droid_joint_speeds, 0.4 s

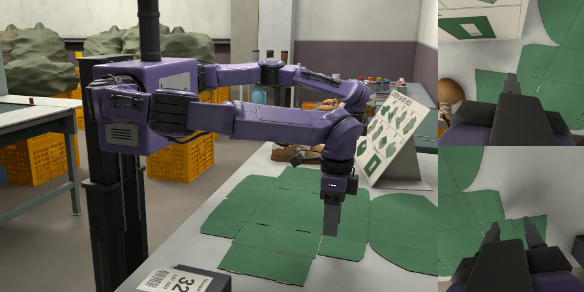R joints 95 34 76 65 -52 -98 60, 628 -242 96, 0 0 -100, 1 -100 0, 52. L joints 95 37 75 66 -51 -98 59, 623 267 96, 0 0 -100, 1 -100 0, 0. Torso joints 719. Base. Camera 700 -1085 508, -36 89 -28, 93 37 -1

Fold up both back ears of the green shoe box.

[-0.27, -0.09, -0.01, -0.13, -0.22, 0.30, -0.14, 1.00, -0.29, -0.08, 0.02, -0.09, -0.27, 0.32, -0.12, 1.00, 0.000, 0.000, 0.000, 0.000]
